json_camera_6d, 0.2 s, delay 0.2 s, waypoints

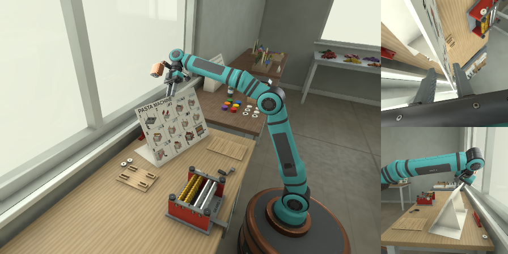R -106 -170 1161, -16 95 -28, 69 -10 -72, 30. Base. Camera 740, 6 -85 -53
{"arm": {"position": [-0.106, -0.170, 1.161], "rotation": [0.711, 0.307, 0.633, 0.685, -0.099, -0.722], "gripper": 0.030}, "base": [0.000, 0.000, 0.000]}

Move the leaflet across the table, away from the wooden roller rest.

{"arm": {"position": [-0.110, -0.148, 1.154], "rotation": [0.709, 0.317, 0.630, 0.684, -0.092, -0.724], "gripper": 0.000}, "base": [0.000, -0.001, 0.000]}
